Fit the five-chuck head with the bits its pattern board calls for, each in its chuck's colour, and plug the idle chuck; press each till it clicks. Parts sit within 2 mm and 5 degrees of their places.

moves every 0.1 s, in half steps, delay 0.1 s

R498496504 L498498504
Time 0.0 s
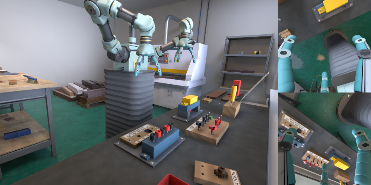C512 R506517454500600500555500583142t500418647i571541647m429541647e440433461 L575499526500600500445500416142t500582647i571459647m429459647e592452593

B502497497
B507490489
L500498500 B513481477
B519471466
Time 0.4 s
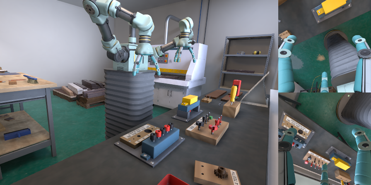C512 R504516452500600500557500582142t500418647i571541647m429541647e439433459 L574499522500600500443500418142t500582647i571459647m429459647e592452589

R498506487 B524461456
B529454448
B532449441
B534445437
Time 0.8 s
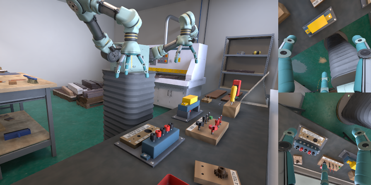C512 R485517427500600500568500574142t500418647i571541647m429541647e424433446 L564499487500600500433500426142t500582647i571459647m429459647e591452556

R496494507 B535443436
B534444436
B532446438
B530450443
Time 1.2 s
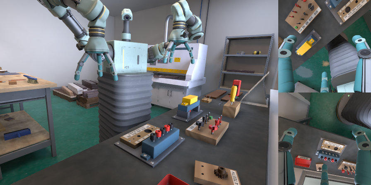C512 R454517400500600501580500560142t500418647i571541647m429541647e397433431 L543499444500600501420500440142t500582647i571459647m429459647e584452508

B528456450
B523464458
B518473468
B512483480
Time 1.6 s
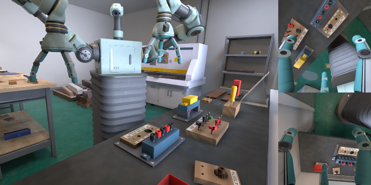C512 R427517383501600501588499548142t500418647i571541647m429541647e374432423 L521499415500600501412501452142t500582647i571459647m429459647e570452470

B505492491
hold
hold
hold
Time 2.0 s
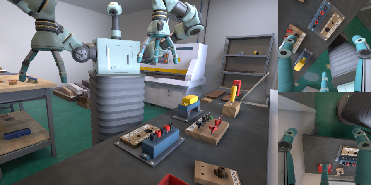C512 R422516382500600500589500546142t500418647i571541647m429541647e368432421 L518499411500600500411500454142t500582647i571459647m429459647e566452461

hold
hold
hold
hold
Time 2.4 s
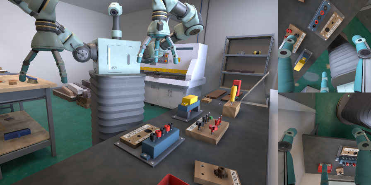C512 R422517382500600500589500545142t500418647i571541647m429541647e368433421 L517499411500600501411500454142t500582647i571459647m429459647e565452461

hold
hold
hold
hold
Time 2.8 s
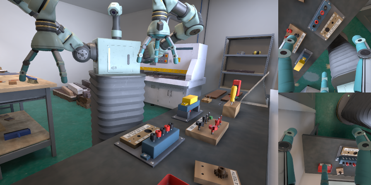C512 R422517382500600500589500546142t500418647i571541647m429541647e368433421 L518499411500600500411500454142t500582647i571459647m429459647e566452461

hold
L527504512500496500500t500492500i493504500m507504500
L553508524500492500500t500488500i489506500m511506500
L577514534500486500500t500489500i490506500m510506500
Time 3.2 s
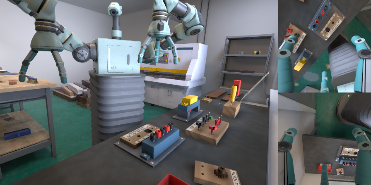C512 R422517382500600500589500545142t500418647i571541647m429541647e368433421 L521500412500600500412500453132t500575647i564463647m436463647e568453463

L585516536500482500500t500491500i491505500m509505500
L587520537500480500500t500494500i490506500m510506500
L584524533500478500500t500495500i490506500m510506500
L581528534500478500500t500495500i491505500m509505500
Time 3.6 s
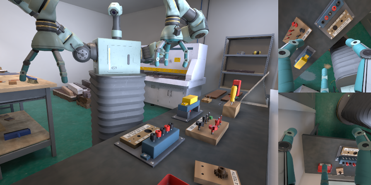C512 R422517382500600500589500546142t500418647i571541647m429541647e368433421 L533503417500600500417500445110t500565647i554469647m446469647e576455470

L581530534500476500500t500493500i490506500m510506500
L581530534500474500500t500492500i490506500m510506500
L581532534500472500500t500492500i490506500m510506500
L580536533500472500500t500492500i490506500m510506500
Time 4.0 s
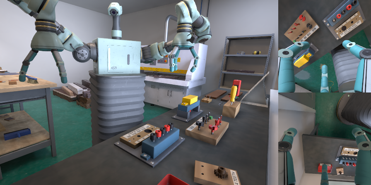C512 R422517382500600500589500545142t500418647i571541647m429541647e368433421 L547508422500600500426500433087t500557647i542476647m458476647e585459479

L580540533500472500500t500491500i490506500m510506500
L579542531499472497500t500492500i489506500m511506500
L576544531501472498500t500489500i489506500m511506500
L573546529501470498500t500488500i489506500m511506500
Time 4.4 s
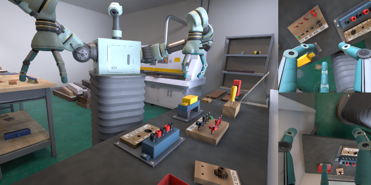C512 R422517382500600500589500545142t500418647i571541647m429541647e368433421 L562516428500600500439500420058t500545647i529483647m471483647e593466491

L573548529500470500500t500488500i493504500m507504500
L571552529498472499500t500487499i495503499m505503499
L568556529498472499500t500487499i496502499m504502499
L566558528500472500500t500495498i493504497m507504497
